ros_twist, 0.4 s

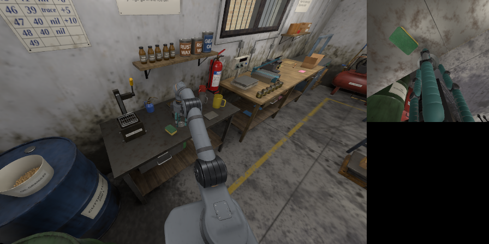R 719 -4 932, 1 0 -100, 53 -85 1, 64. Base. Head -14 42. Camera 23 149 1590, 72 -18 -67, -24 -97 0

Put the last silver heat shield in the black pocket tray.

twist: {linear: {x: 0.000, y: 0.000, z: 0.000}, angular: {x: 0.00, y: 0.00, z: 0.00}}
gripper: {position: 0.056}
cmd_vel: {linear: {x: -0.171, y: -0.066}, angular: {z: 0.383}}
head: {pan: 0.00, tilt: 0.00}
